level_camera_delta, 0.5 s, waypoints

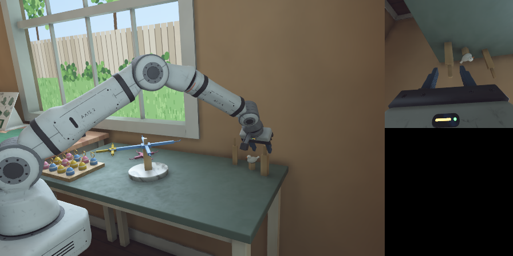R 260 356 1034, 35 77 54, -83 0 55, 53. Camera 487, -1 24 97, 100 5 0

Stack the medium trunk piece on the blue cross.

R527563544500501500500
